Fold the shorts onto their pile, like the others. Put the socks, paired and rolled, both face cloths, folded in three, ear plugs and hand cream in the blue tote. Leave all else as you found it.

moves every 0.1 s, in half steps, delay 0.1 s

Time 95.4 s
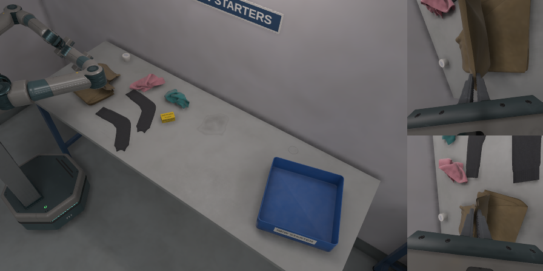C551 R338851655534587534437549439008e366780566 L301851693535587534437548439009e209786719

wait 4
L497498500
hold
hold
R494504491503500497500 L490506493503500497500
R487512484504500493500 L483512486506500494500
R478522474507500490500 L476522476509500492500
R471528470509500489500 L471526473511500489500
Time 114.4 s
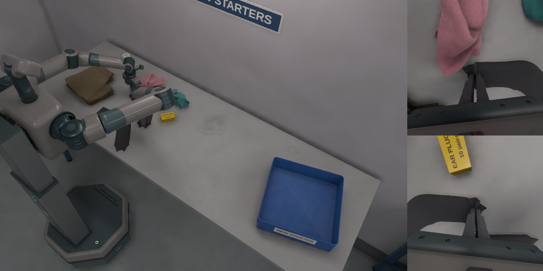C551 R414893585500600500488500401003e456779527 L392893648499600500574500432007e309809639

hold
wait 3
R494492494 L493492493500498500500
R490478490 L487476490
R486458483499498499500 L479458481500496500500
R480444477499496499500 L472444474499496499495
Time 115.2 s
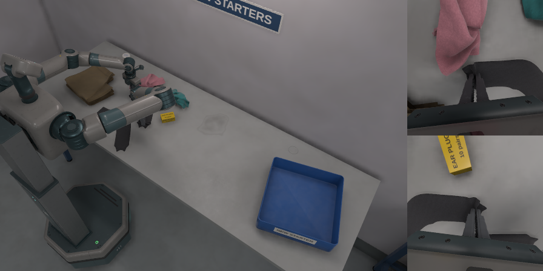C551 R413892584500600500488500401003e456778527 L392892648499600500574501433007e308809640

R476438470499494499500 L466440466499494499500
R475444466499494501500 L462442462499494499500
R476450462499492501500 L462450456500492500500
R478456460499490501500 L459456450500490500500
R476462456500490500500e504470484 L457462447500490500500e470484512
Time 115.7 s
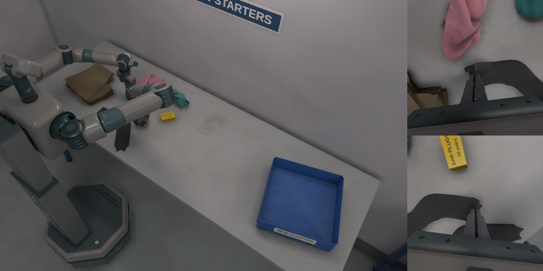C551 R409881579500600500491500400003e458771524 L385881641501600500577500436004e300804644

R476468453500490500500 L455466443499490501500e469486511
R475478452499490499500 L452476443499490501500e470490510
R474486450497490500500 L452486440499490501500
R474494450497490500500 L451496442499490501500
R471498450499490501500 L450500440499490501500
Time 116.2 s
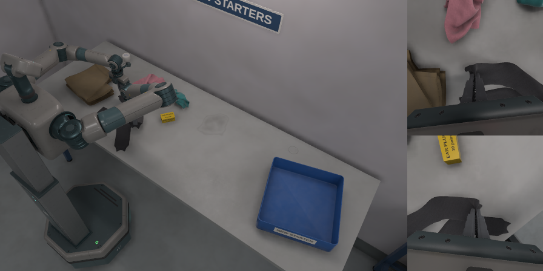C551 R404875569500600500499500400003e459766520 L376875629501600501581500442004e292802646

R469502452500492500500 L450504440499492501500
R468504450500492500500 L450504440500492500500
R466508452500492500500 L450506440500494500500
R465510450499492501500e497512506 L447510443500492500500
R464514452e497516511 L445514444e472514503
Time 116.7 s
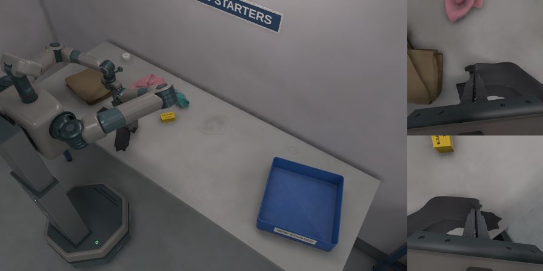C551 R399876560500600500504500400003e460767519 L367876619500600501584500446004e287804647

R459520453499494501500e497520514 L445520450499494501500
R459532459 L448530459
R458542466500498500500 L452542463
R458554471 L456554470
R459556478 L462558478
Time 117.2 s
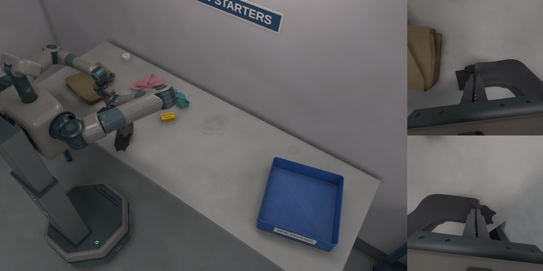C551 R391881552500600499508499400003e459772522 L356881609500600500586500449003e281808647

R466550483 L470550484
R475538488 L477538489
R484524493 L486522491
L493510496
hold
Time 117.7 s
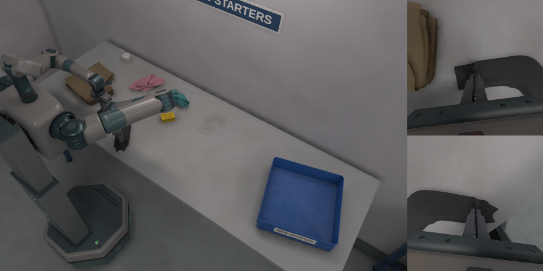C551 R385890549500600499508499400003e456783527 L350891606500600500586500449003e276814646

hold
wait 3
R497498497 L497500497
R494500494501500499510 L494500497500500500510
R494500491501500499505 L492500497500500500505
R494500489500500500510e497500503 L490500499500500500504
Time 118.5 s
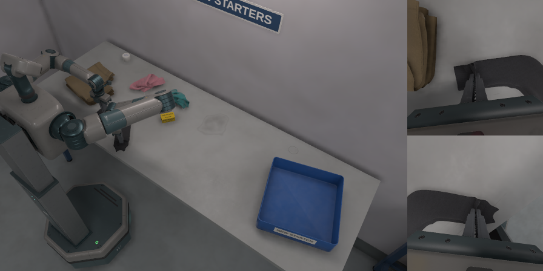C551 R384891549500600499507499400006e456784528 L350891606500600500586500449011e276815645

R497500489 L489500500
R497500486500500500514 L487498501500500500514
R499498484 L487498504
R499498484500500500509 L487498504500500500509
R500498486 L489498506
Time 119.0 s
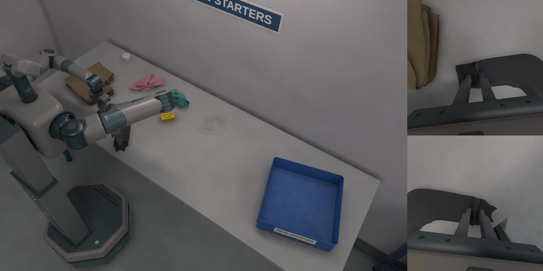C551 R384891546500600500507500400034e456785527 L348891607500600500586500449035e273814646

R500500486500500500510 L489498506500500500510
R500500486 L487498507
R502500484500500500504e509514483 L487498504500500500504
R500498486e510516482 L489500503
R500498489e509510486 L493500501
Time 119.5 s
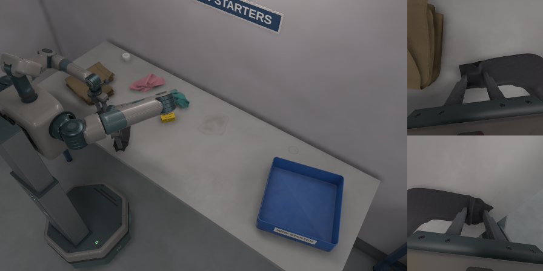C551 R384891544500600500507500400048e457786526 L346891608500600500586500449048e270814646

L496498501
hold
hold
hold
hold
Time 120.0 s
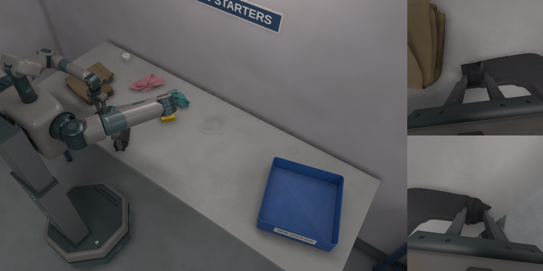C551 R384891543500600499507499400048e458787524 L345891609500600500586500449048e269814646

R500480497 L501494496
R500458497 L504490496
R499430499 L507486493
R500414500500500500504 L510488493
R506404506e503412486 L510492493
R514402511e502402479 L510496493
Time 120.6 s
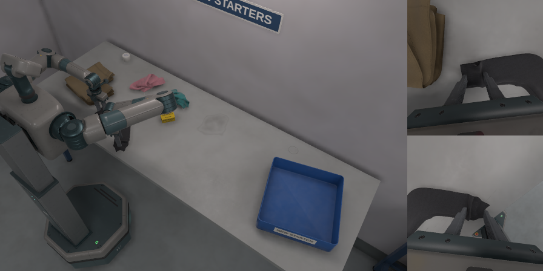C551 R384882543500600500507500400052e458780523 L346890608500600500586500449048e271813646

R524404521e503400469 L509498494
R531408529500500500505 L506498494
R538414536 L504500496
R544420541 L503502494
R549426547 L503504497
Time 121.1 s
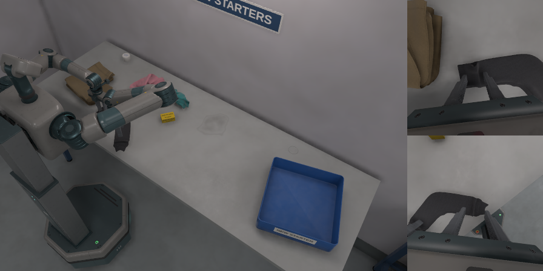C551 R389863547500600500507500400057e460761517 L347890607500600500586500449048e273814646

R552432550500500500503e503446458 L503506497
R546444544e502460467
R535458533 L500504497
R521476519
hold
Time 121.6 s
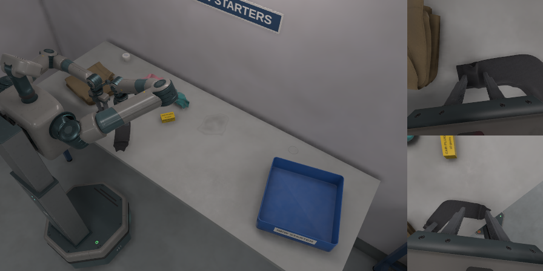C551 R398851557500600500507500400060e461751508 L348891607500600500586500449048e273814646

hold
R500498500
hold
R499498499
hold
L499500499
L499502499
L499504499
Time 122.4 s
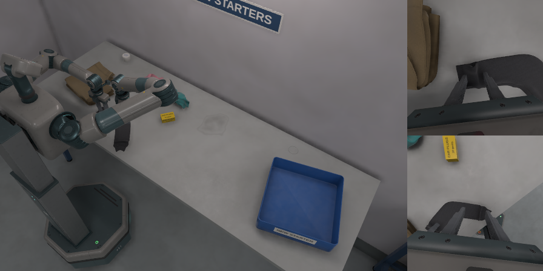C551 R400849558500600500507500400060e461750508 L348891607500600500586500449048e273815646

L499504499
L499504499
L499504499
L499504499
L499504499
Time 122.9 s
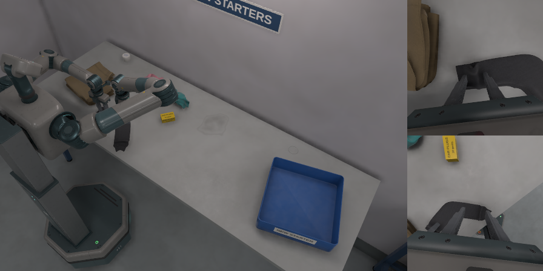C551 R400849558500600500507500400060e461750508 L348892607500600500586500449048e273815646

hold
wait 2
L500502497500500500493
L503502497
L504504496500500500494
L506502494
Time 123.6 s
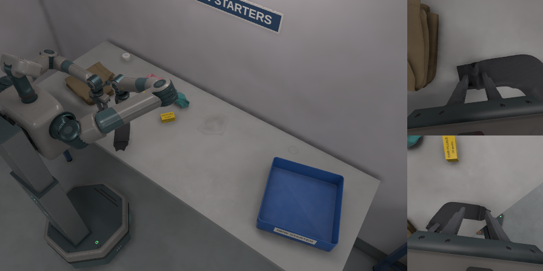C551 R400849558500600500507500400060e461750508 L348892607500600500586500449035e273815645

L506502494500500500494
L507502493
L507504493500500500494
L507504493
L506502494500500500494
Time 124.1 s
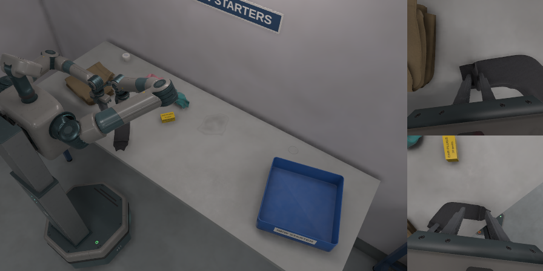C551 R400849558500600500507500400060e461750508 L350892606500600500586500449024e275816645

L506502494
L506504494500500500493
L507504493
L507504493501500499495
L507502493
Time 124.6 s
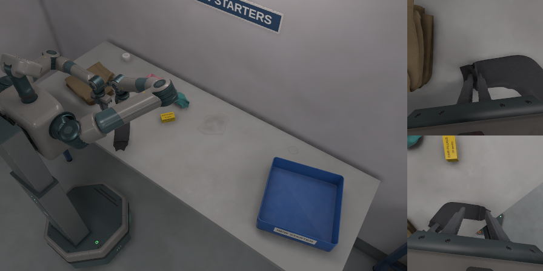C551 R400849558500600500507500400060e461750508 L351892605500600500586500449009e277816645

L506504494
L506504494
L506504494
hold
hold
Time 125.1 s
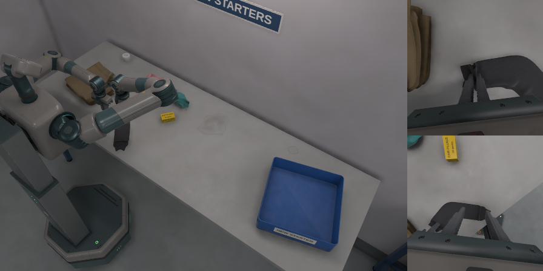C551 R400849558500600500507500400060e461750508 L353892604500600500586500449009e279816645

hold
L499502499
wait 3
L503484497500498500500
L509462494500496500500
L514436492500494500500
L516414490499492501500
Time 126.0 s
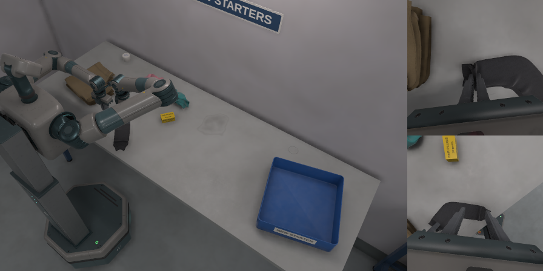C551 R400849558500600500507500400060e461750508 L353890604500600500586500450008e280816645

L517402489497492500500
L518396490499490499500
L517396492499488499500e525442512
L517396492499484496500
L517396492497480494500
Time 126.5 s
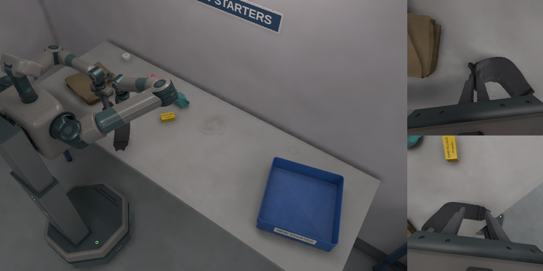C551 R400849558500600500507500400060e461750508 L357872602501600499589499455008e284807647

L518396493497476491500
L520396494497474491500
L520396497497472491500
L521396499497472489500
L520396500497472489500
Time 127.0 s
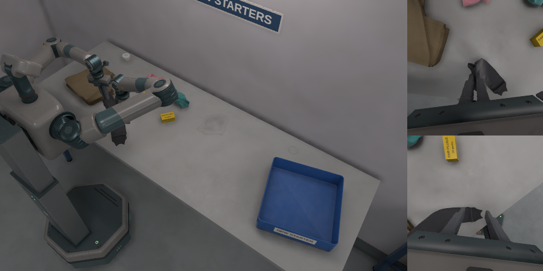C551 R400849558500600500507500400060e461750508 L361851601506600498595494471008e287795649

L517396503497472489500
L516396504497472489500
L516396507497470489500
L514396511499470487500
L514394517500470483500
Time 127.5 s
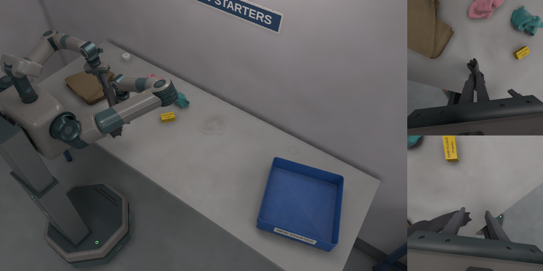C551 R400849558500600500507500400060e461750508 L365830602514599499598486490008e288784649

L514396523504470479500
L514396528507468476500
L514398534509468475500
L514400543509468475500e472448500
L515402550509470475500e470450498
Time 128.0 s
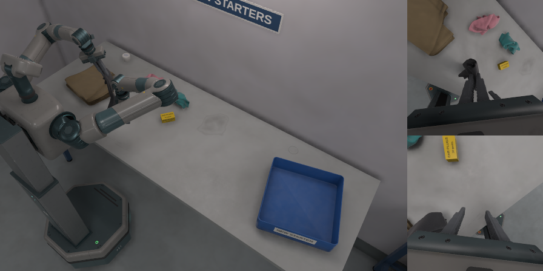C551 R400849558500600500507500400060e461750508 L368809607528596506595472511008e285772650

L515404552507470476500e475454497
L515406555507470476500e475458497
L515408561507470476500
L515410564507470476500
L512414567507472476500
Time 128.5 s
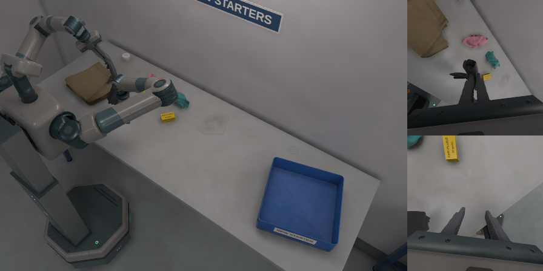C551 R400849558500600500507500400060e461750508 L372790618541589518585455529008e279762649

L511414568509472477500
L509416572509472477500
L509420572509472477500
L508432562507476482500
L505448548506482486500
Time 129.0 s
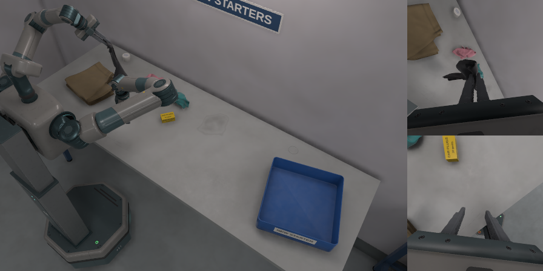C551 R400849558500600500507500400060e461750508 L374773633549581531570442541008e275756648

L501468527
L498484513503496494500
hold
L499496499
hold
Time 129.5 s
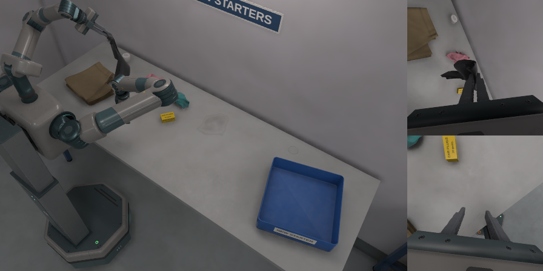C551 R400849558500600500507500400060e461750508 L375767639552577537562436545008e274755648

hold
hold
hold
L499500496
hold
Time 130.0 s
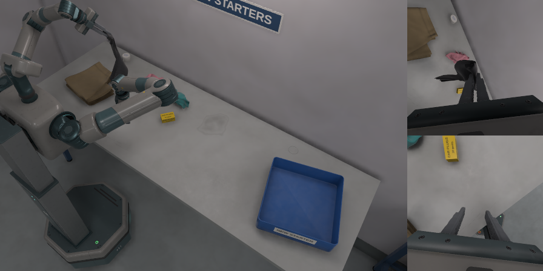C551 R400849558500600500507500400060e461750508 L375767639552577537562436545008e274755648

hold
L500498497
hold
hold
hold
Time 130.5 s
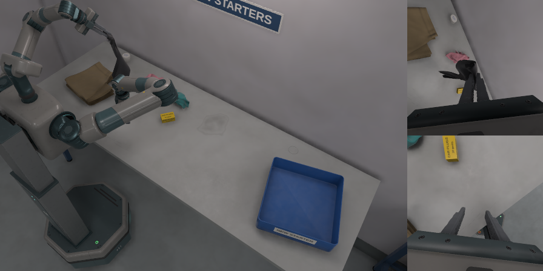C551 R400849558500600500507500400060e461750508 L375767639552577537562436545008e274755648

hold
hold
hold
hold
hold
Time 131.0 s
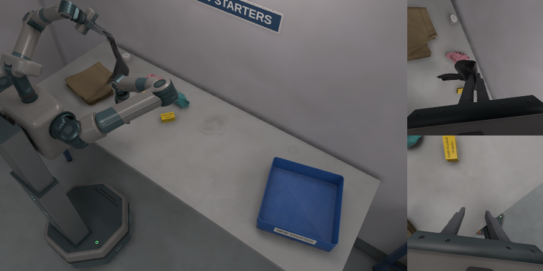C551 R400849558500600500507500400060e461750508 L375767639552577537562436545008e274755648

hold
hold
hold
hold
hold
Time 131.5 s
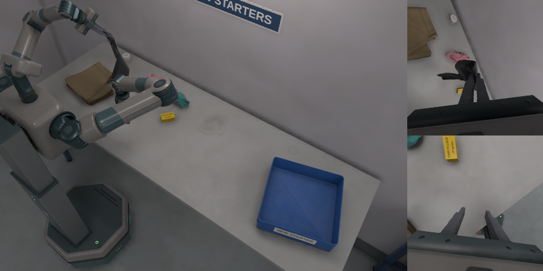C551 R400849558500600500507500400060e461750508 L375767639552577537562436545008e274755648

hold
hold
hold
hold
hold
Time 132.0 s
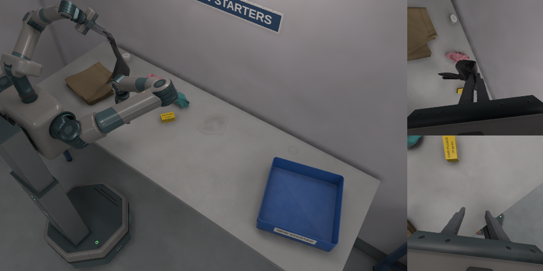C551 R400849558500600500507500400060e461750508 L375767639552577537562436545008e274755648

hold
hold
hold
R490494504501494493503
R480488511504488487505
R466480522506480480500
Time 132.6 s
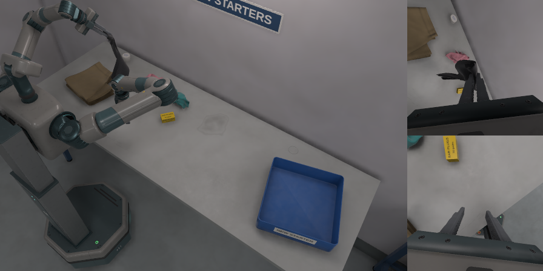C551 R399849558501600500509500400065e460750508 L376767639552577537562436545008e274755648

R459476532509474475504
R453472538510472473500
R454472542510470470503
R454474545510470470500e414452595
R456474546510470470503e410456591
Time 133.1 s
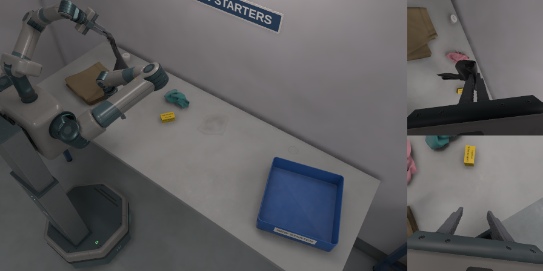C551 R391844565518598508527502404072e450743525 L375767639552577537562436545008e274755648

R456476549512470469500e409460587
R457476551512470472504e409472578
R457478553512470472500e407476574
R457480553512470472500e405476569
R457482556514472469500
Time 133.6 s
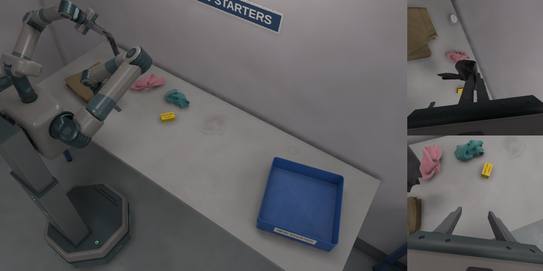C551 R383840576535591520547502412079e431734542 L375767639552577537562436545008e274755648

R459482560517474469504
R461482566521478470500
R463482570524480470500
R465482576526480472500
R467482583527480471504
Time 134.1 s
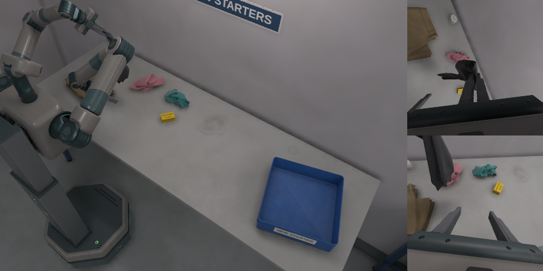C551 R375837590549579538561501421083e410731556 L375767639552577537562436545008e274755648

R470482589527480471500
R471482593527480471500
R471482596529480472500e437534539
R474484596527480473503e452546536
R478486583523484478500e476556532
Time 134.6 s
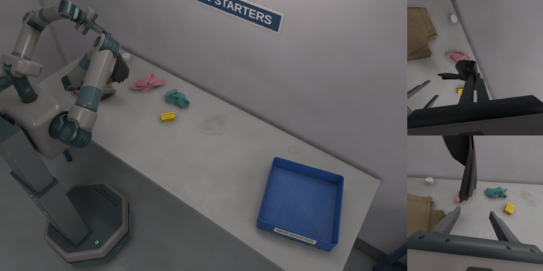C551 R369833609556559558572501430090e392733564 L375767639552577537562436545008e274755648

R484490564519486482500e493556527
R490492538e503542517
R496496516
hold
R500498497501500499500
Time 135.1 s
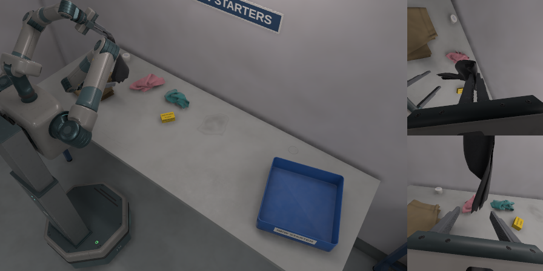C551 R366832619557547567576500436090e389742569 L375767639552577537562436545008e274755648

hold
hold
hold
hold
hold
hold
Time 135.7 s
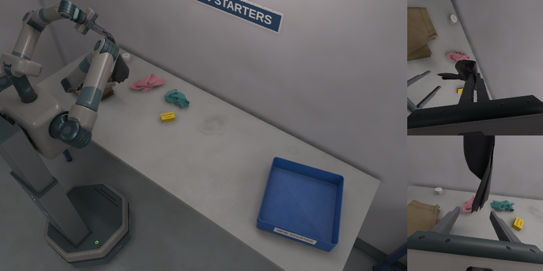C551 R366832620557547567576499435090e389743569 L375767639552577537562436545008e274755648

hold
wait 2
R510502507
R520508517501500499497
R534514529
R542518537
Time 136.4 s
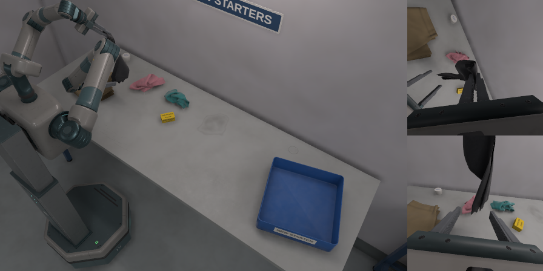C551 R367833621557547567576499435087e389743569 L375767639552577537562436545008e274755648

R548520543503500500500e545534498
R549520544504500499500e555548499
R551522543e557548498
R549520541
R544516536503500497500
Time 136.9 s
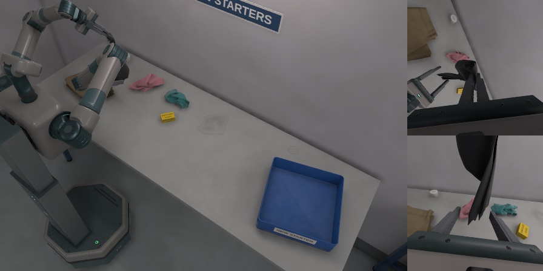C551 R377838630558545568576500435087e397749569 L375767639552577537562436545008e274755648

R531512526
R518506516
hold
hold
hold
